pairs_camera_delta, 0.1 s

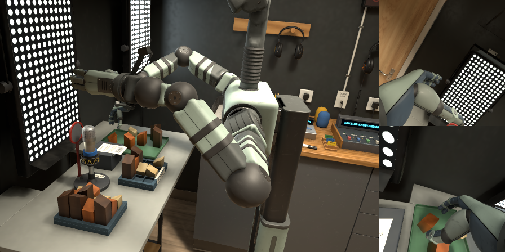R -344 -7 1451, -24 95 22, -66 -32 68, 51, tips 13 8 104, 20 71 105, 6 71 105, -8 34 55. L -236 -132 785, -36 -30 88, 93 -5 37, 81, tips 13 10 103, 18 -89 104, 3 -89 105, -11 -90 102. Base. Camera 710, 7 -92 -38

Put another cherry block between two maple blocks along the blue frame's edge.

R: position x=-15 y=+5 z=+20 rotation rx=-3.3 ry=+8.8 rz=-0.8 grip=+1 thumb thumb_x=+0 thumb_y=+0 thumb_z=+0 index index_x=+0 index_y=+0 index_z=+0 middle middle_x=+0 middle_y=+0 middle_z=+0 ring ring_x=+0 ring_y=-1 ring_z=+0 | L: position x=+0 y=+0 z=+0 rotation rx=+0.0 ry=+0.0 rz=+0.1
